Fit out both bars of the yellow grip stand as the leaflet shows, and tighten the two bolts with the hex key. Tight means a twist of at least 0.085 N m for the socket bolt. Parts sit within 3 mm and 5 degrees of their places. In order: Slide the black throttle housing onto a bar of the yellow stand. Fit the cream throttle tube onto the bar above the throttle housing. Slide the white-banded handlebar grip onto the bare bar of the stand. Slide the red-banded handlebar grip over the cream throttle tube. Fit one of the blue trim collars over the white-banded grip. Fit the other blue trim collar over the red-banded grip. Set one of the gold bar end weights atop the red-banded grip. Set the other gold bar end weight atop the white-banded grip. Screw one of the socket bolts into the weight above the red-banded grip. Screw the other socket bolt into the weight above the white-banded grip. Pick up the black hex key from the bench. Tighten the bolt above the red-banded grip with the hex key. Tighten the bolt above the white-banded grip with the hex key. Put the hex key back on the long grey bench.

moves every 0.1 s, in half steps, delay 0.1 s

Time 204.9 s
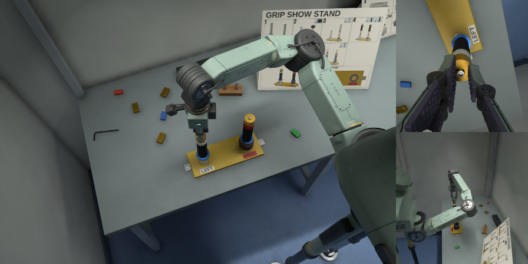C561 R491717369499600500507500400015e565684413

R502500499500386500500e500500500
R500500500500384500500e502496499
R501500502500384500500
R501500502502384499500e502498499
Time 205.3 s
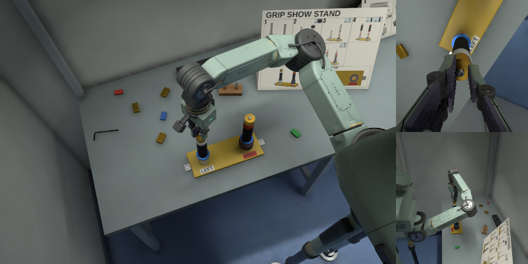C561 R491717369499600500578500437015e565683413

R500500500500384500500e500500500
R500500500501382502500e506490500
R500500500500382500500
R501500502502386499500e502494499
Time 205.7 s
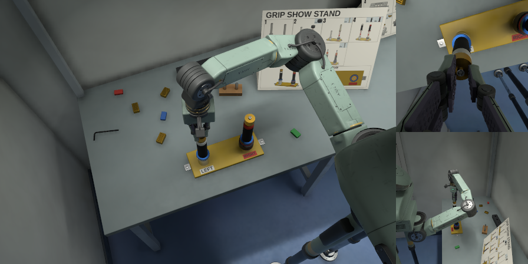C561 R491717369499600500599501516015e565684413

R498500501500386500500e500500500
R500500500501386502500e506490498
R500500500500382500500e498504501
R499500503502384499492e494512502
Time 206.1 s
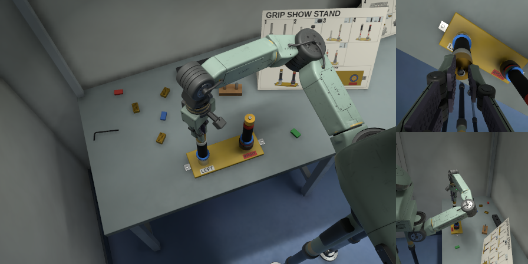C561 R491717369499600500557501582015e566683413

R498500501500394500500e498504501
R500502500500416500500
R500500500500492500500
R502500499500566500500e513472495
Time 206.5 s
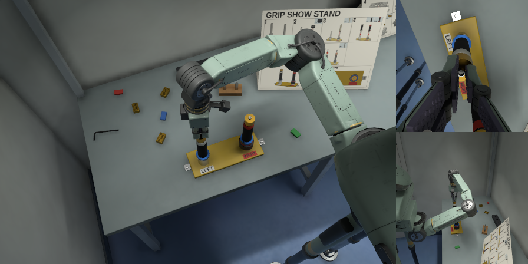C561 R491717370499600500488500599007e565684413

R502500499500608500500
R502500499500616500500e514470492
R502500499499616498500
R501500497497616499500
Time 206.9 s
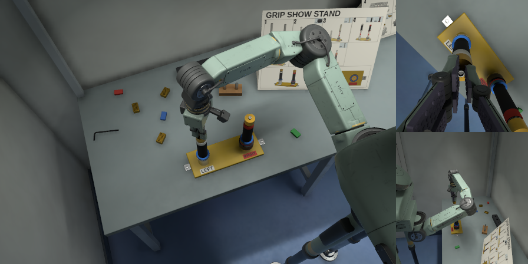C561 R491717370499600500546500589007e568679412

R501498497500616500500e510480494
R501498497500616500500e500500500
R501498497500616500500e500500500
R501498497500614500500e500500500
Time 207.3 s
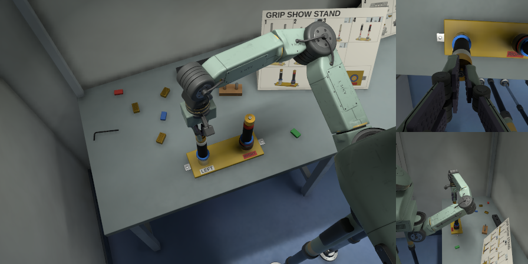C561 R491717370500600500597500526006e569675411

R501498497500618500500e498504501
R499498498498616501500e498502501
R499498498498616501500e500500500
R500498500498616501500e502496499
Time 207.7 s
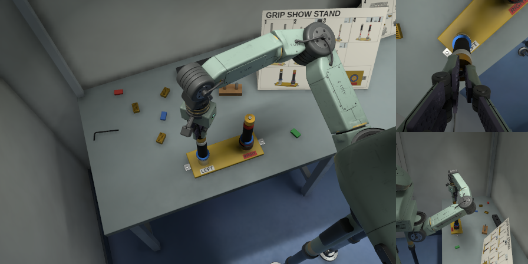C561 R491717369499600500585501448006e569675411

R500498500499614498500e496504501
R500498500499616498500e499496498
R500498500500616500500e500502500
R500498500500616500500e502500499
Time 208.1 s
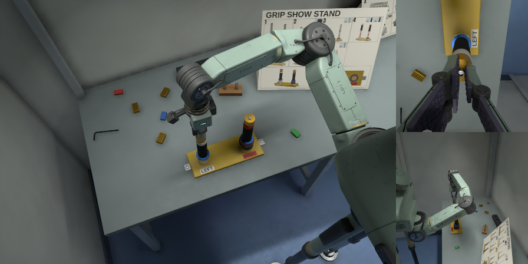C561 R491717369500600500519500402006e569675411

R500498500500618500500e498504501
R500498500500616500500e502496499
R500498500500614500500e500500500
R501498502500614500500e504494499
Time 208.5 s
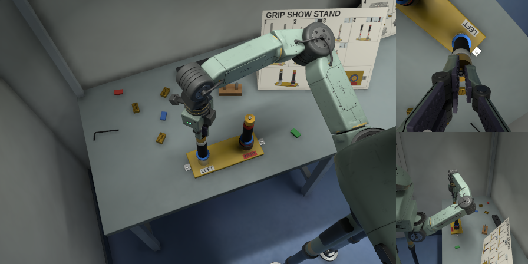C561 R491717369499600500441500419006e569675411

R503498501497614499500e502498499
R503498501498618501500e499504503
R503498501499618498500e498502501
R502498499499612498508
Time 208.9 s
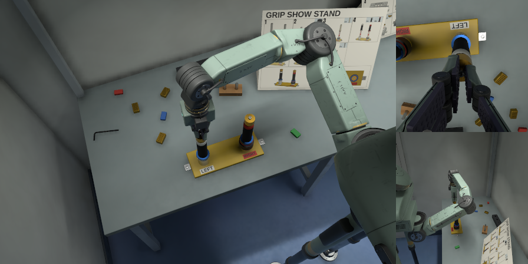C561 R490717369499600500401499488006e569675411

R502498499499606498500e510478492
R502498499500592500500e504496499
R501500502500554500500
R501502502500522500500
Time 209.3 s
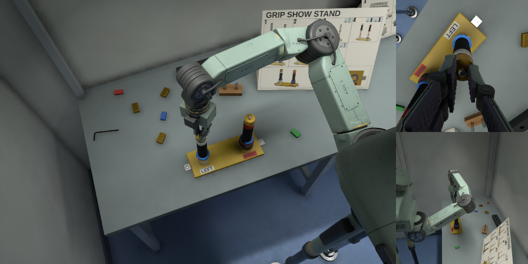C561 R491717369499600500419499558015e570673410

R500500500500504500500
hold
hold
hold
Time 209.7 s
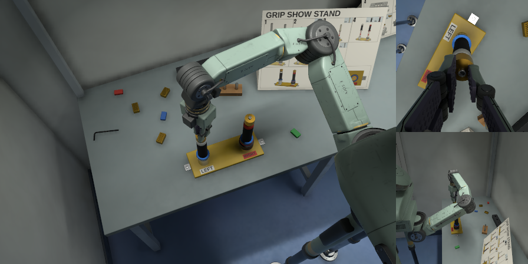C561 R491717369499600500424499565015e570673410

hold
R500498500500454500500
R500500500500408500500e482538514
R500500500500384500500
R499502498500382500500
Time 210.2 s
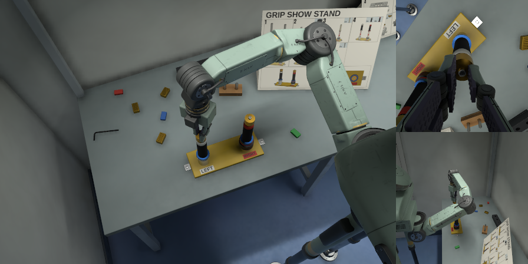C561 R491717369499600500408499539015e569676411

R499500498503384501500
R499500498503382501500e491518504
R502500499502382499500e494512502
R502500499500384500500e502496499
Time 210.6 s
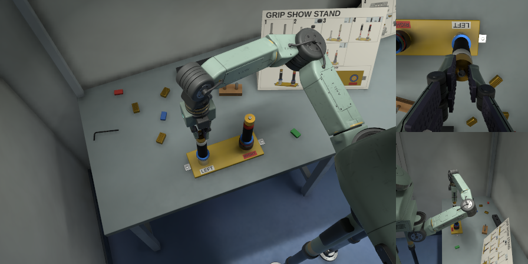C561 R491717369499600500409499458015e565683413

R500500500500382500500
R500500500500382500500e500500500
R500500500500380500500e500502500
R503500501503382501500e504494499
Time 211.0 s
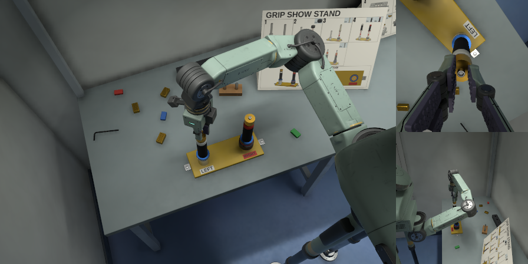C561 R491717369499600500470500405015e565684413

R502500499501382502500e500500500
R500500500500382500500e502496499
R500500500500384500500e500500500
R501500502500382500500e502498499
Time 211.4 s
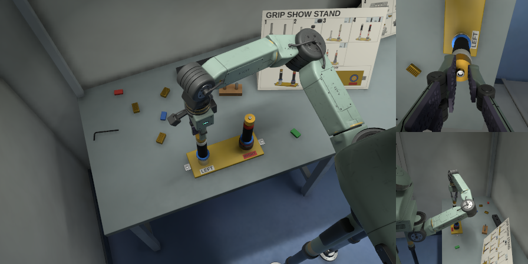C561 R491717369499600500550500413015e565683413

R500500500500382500500e500500500
R500500500500382500500e502496499
R500500500501384502500e500500500
R501500502501382502500e496508501
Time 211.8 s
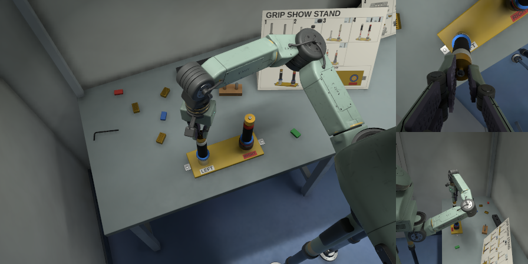C561 R491717369500600500598500479015e566683413

R501500502502384499500e498502501
R498500501502382499500e498502501
R500500500500384500500e502496499
R500500500500382500500e500502500
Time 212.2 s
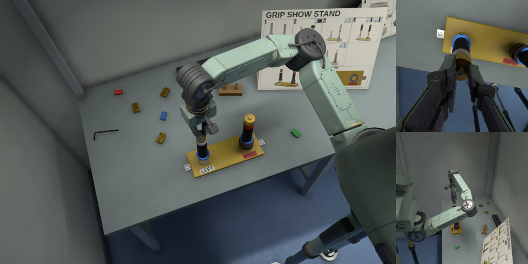C561 R491717369500600500581500558015e565684413

R499500503501382502500e502496499
R498500501501384502492
R500500500502392499500
R499500498502420499500
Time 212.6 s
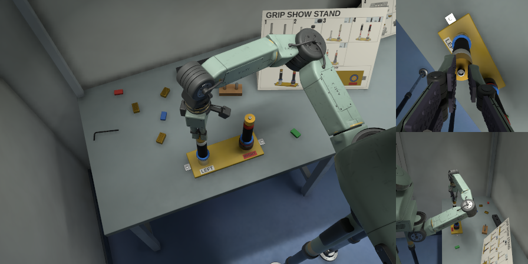C561 R491717370499600500511500599014e565684413

R500500500500490500500
R502500499498566501500
R502500499500608500500
R502500499499618498500e522452489
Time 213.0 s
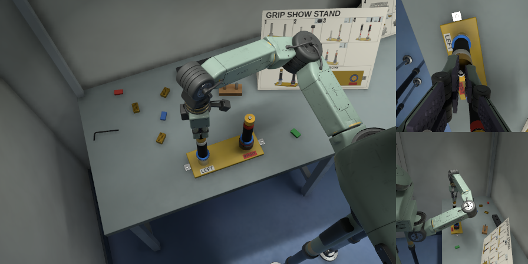C561 R491717370499600500499500600007e564686414

R502500499499620498500
R501500497498620501500
R501500497500620500500e512474493
R501500497500616500500e505488496
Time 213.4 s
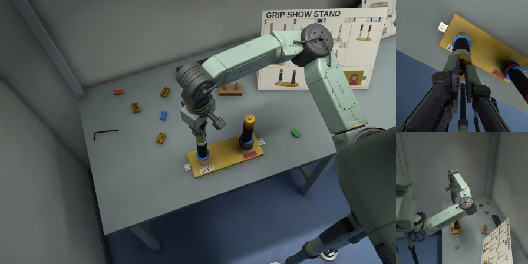C561 R491717370499600500574501567006e569676411

R501500497499618498500e498504501
R501500497498616501500e502498499
R499500498498618501500e500500500
R499500498500618500500e500500500
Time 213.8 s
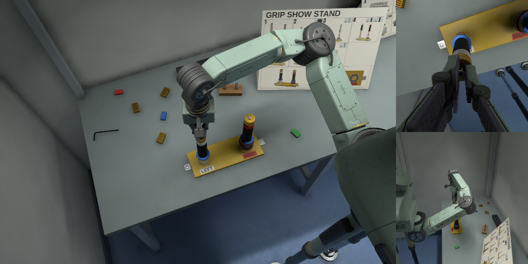C561 R491717369499600500600501491006e569675411

R499498498499616498500e496506501
R500498500498616501500e502498499
R500498500498620501500e503500501
R500498500500618500500e498502501
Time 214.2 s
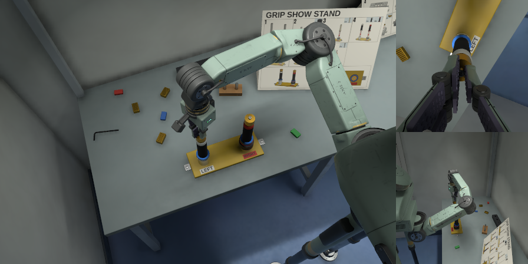C561 R491717369499600500560500420006e569675411

R500498500499618498500e497500499
R500498500500616500500e500498500
R500498500500620500500e502496499
R500498500500618500500e498504501
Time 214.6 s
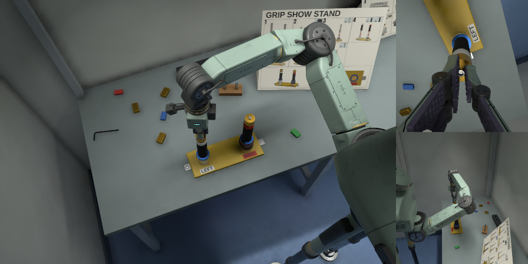C561 R491717369499600500481500402006e569675411

R500498500497618499500e501496497
R501498502497618499500e500500500
R503498501500616500500e500498500
R503498501500618500500e498504501
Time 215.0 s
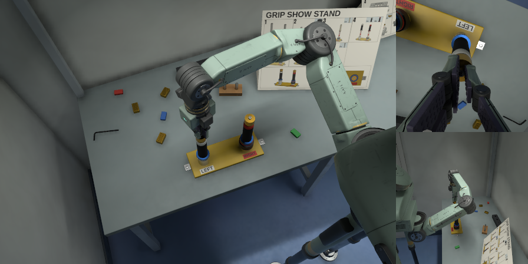C561 R490717369499600499415499448006e569675411

R503498501500620500500e501496497
R503498501499618498509e500500500
R502498499499606498500
R502498499499590498500e508480493
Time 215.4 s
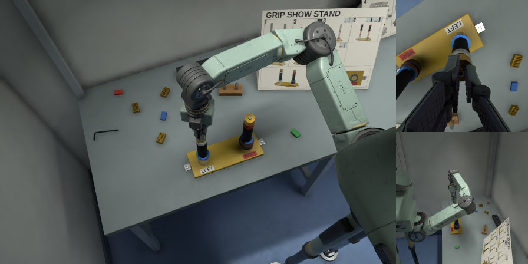C561 R491717369499600500404499528007e569675411

R501500502500554500500
R500500500500522500500
hold
R500500500
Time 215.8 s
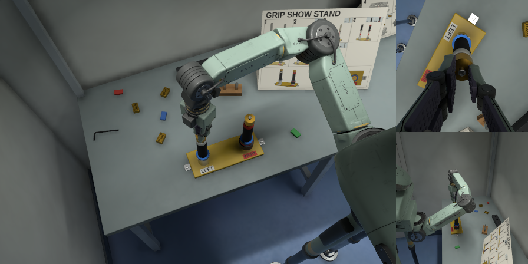C561 R491717369500600500424500565015e570672410

hold
hold
R500500500500454500500
R500500500500408500500
R499500498500386500500
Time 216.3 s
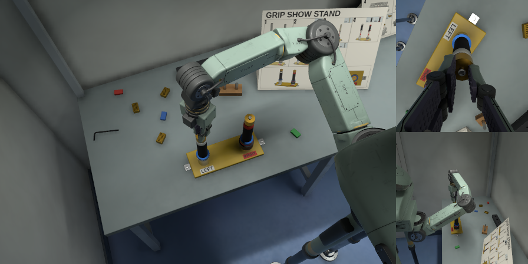C561 R491717370500600500417500556015e570673410

R499500498500382500500e480546514
R499500498500382500500
R500502500500384500500
R500500500501382502500e494512502
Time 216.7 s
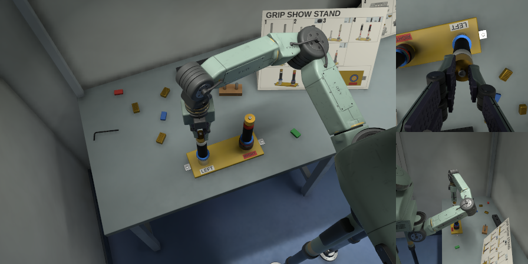C561 R491717369500600500402500478015e566682413

R499500498501382502500e500502500
R502500499503382501500e504492499
R502500499502382499500e500500500
R500500500500384500500e502496499
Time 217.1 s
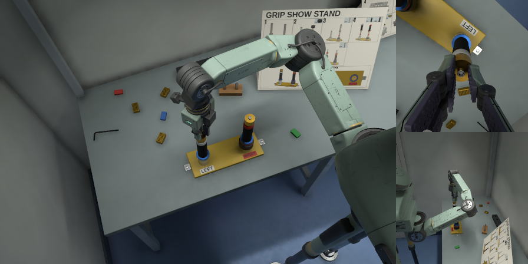C561 R491717369499600500452500413015e565684413

R500500500500382500500
R501500502500384500500e503500501
R502500499500382500500
R503500501501384502500e504492499
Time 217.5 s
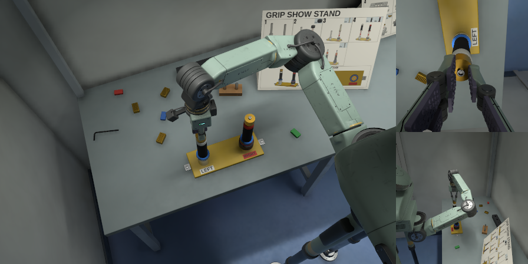C561 R491717369500600500532500405015e565684413

R500500500501384502500
R501500502502384499500e504490499
R500500500502382499500e497500499
R501500502500384500500e506490498
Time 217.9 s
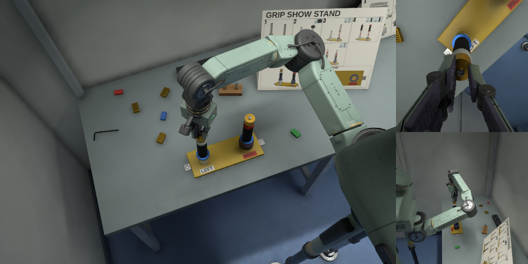C561 R491717369499600500592500460015e565684413

R500500500500384500500
R499500503500382500500e504492499
R498500501500382500500
R500500500501382502500e500500500
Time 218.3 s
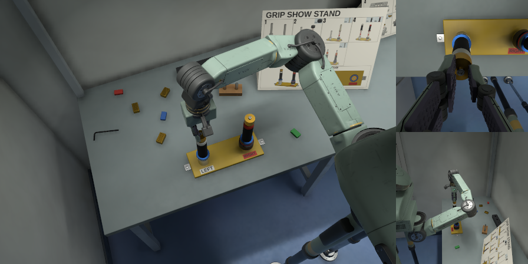C561 R491717369500600500592500540015e565684413

R499500498501382502500e498504501
R501500502502384499500e502494499
R500500500502384499492e499496498
R498500501500392500500
